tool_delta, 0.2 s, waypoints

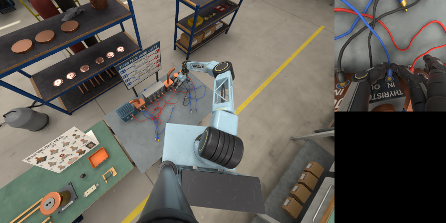R 146 1118 811, -19 97 -13, -72 -23 -66, 0, tips 0 -14 177, 30 95 176, 0 9 179, -30 94 176. Base. Head 5 68. Camera 1180, 0 92 38, 100 0 0

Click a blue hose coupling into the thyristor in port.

R486501500500499500500t500523488i500500500m500466481r500501500 B500500500 E499500
